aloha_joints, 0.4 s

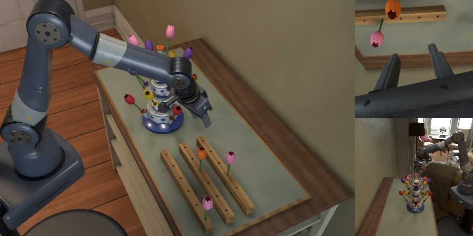R joints 46 30 83 11 48 -43, 448 -359 264, 33 -14 -93, 18 98 -8, 46. Torso joints 549. Base. Camera -223 -837 1075, 54 47 -70, 65 -76 0
[0.809, 0.528, 1.451, 0.200, 0.832, -0.750, 0.41, 0.549, 0.000, 0.000, 0.000]

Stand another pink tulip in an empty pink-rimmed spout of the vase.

[0.960, 0.754, 1.262, 0.351, 0.845, -0.953, 0.42, 0.549, 0.000, 0.000, 0.000]
